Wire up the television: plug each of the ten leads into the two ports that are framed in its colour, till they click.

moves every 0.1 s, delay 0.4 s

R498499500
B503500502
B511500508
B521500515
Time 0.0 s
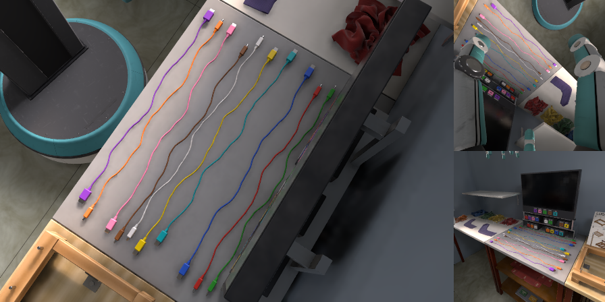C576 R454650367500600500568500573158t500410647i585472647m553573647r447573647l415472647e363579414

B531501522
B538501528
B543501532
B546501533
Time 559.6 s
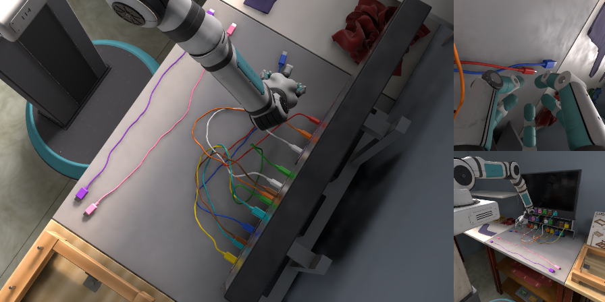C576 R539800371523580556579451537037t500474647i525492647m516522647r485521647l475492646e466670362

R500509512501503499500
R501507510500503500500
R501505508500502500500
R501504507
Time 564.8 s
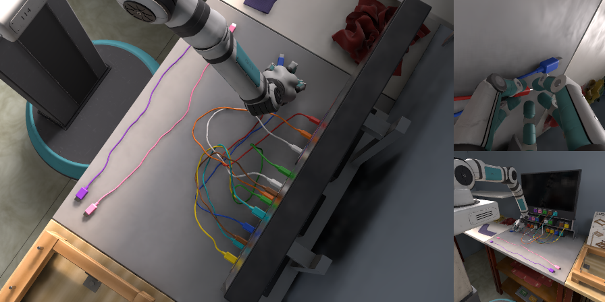C576 R543811379534579551584450521022t500481647i518494647m511515647r489515647l479495647e468677367

Rt500504499i497501498m498497498r502497498l505499498
Rt500509497i493502495m495493495r505493495l510501496
Rt500512495i488504491m492489491r508490491l515503492
Rt500510495i491504494m494491493r507492493l513501494
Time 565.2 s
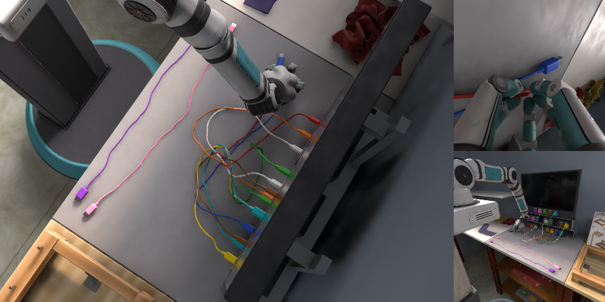C576 R543811380534579551584450521013t500481646i512496647m507510647r493510647l479495646e468677367

Rt500507497i495503497m496494496r506495496l509499496
hold
hold
Rr506495496l509498496
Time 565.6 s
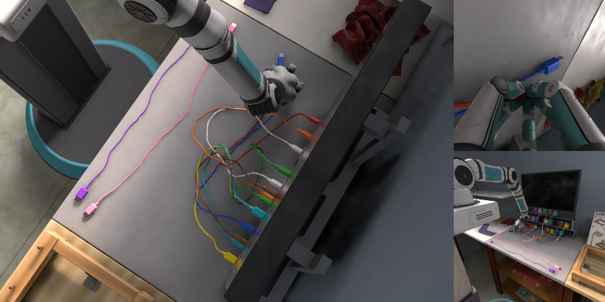C576 R543811380534579551584450521006t500484646i507495643m505507644r493507644l482499645e468677367

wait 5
R498490500500502499500t500511494i490506493m493490492r509490492l515500493
R498479500500504498500t500514492i486507490m490487489r511487489l519501490
R498469500500505497500t500515492m490486489
R498465501500506496500
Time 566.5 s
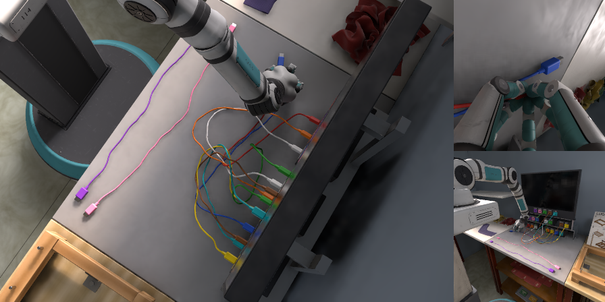C576 R543811380534579551584450521007t500484646i508495644m505507644r493507645l482499645e468677367

R498467501499509495500
R497474502499511494500t500514491l518499490
R497481502499512494500
R497487502498513494500
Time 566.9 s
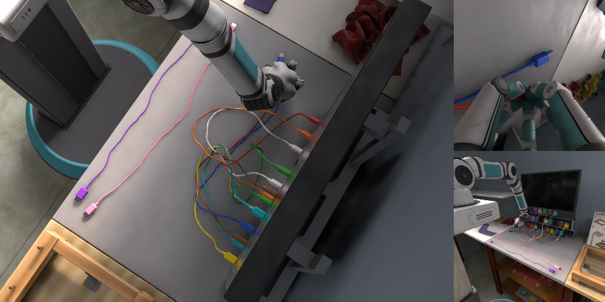C576 R543802380540577549583447516005t500485646i505495643m505506644r494506644l483500645e467664368

R497490503498513494500
R497492503498513494500
R498492502497513494500
R498492502497513494500
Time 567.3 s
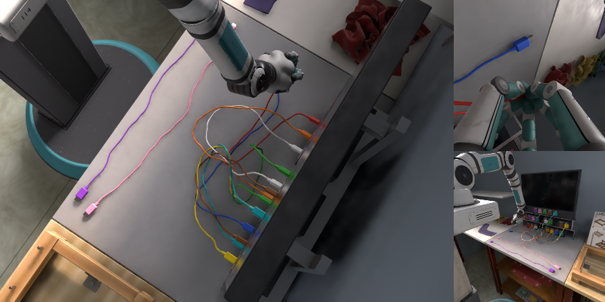C576 R543792380554574540580440503005t500485646i505495643m505506644r494506644l483500645e466653371

R499492502497513494500
R499493502496513494500
R500493501496513495500
R500493500496513495500t500515491i487507490m490486488r512486487l520499489
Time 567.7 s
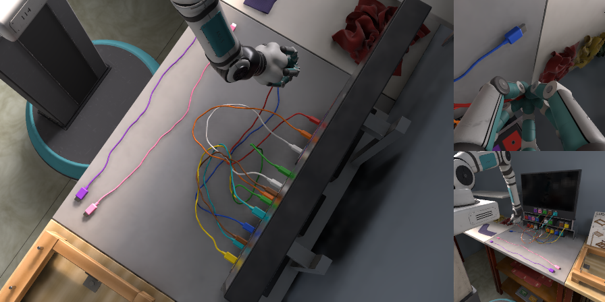C576 R543788381567570525574433490005t500485646i505495643m505506644r494506644l483500645e466648376

R500493499496513495500
R500493499496512495500t500517490i485508488m488484486r514484485l522499487
R501493499496512496500t500518489i483509487m487483485r514483484l523499486
R501495499495512496500t500519488i482509485m487482483r515482483l524499485
